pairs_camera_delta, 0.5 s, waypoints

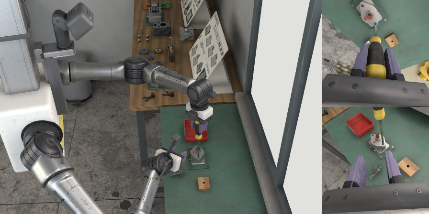R 68 181 1575, 51 -16 85, 84 31 -45, 36. L 149 76 1610, 4 78 62, 71 41 -57, 29. Base. Camera 1280, -4 -78 -62

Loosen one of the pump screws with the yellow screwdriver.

R: position x=+0 y=+1 z=+0 | L: position x=+2 y=+5 z=+6 rotation rx=+1.8 ry=+36.4 rz=+28.8 grip=-29 | base forward=+0 left=+1 turn_left=+0.0
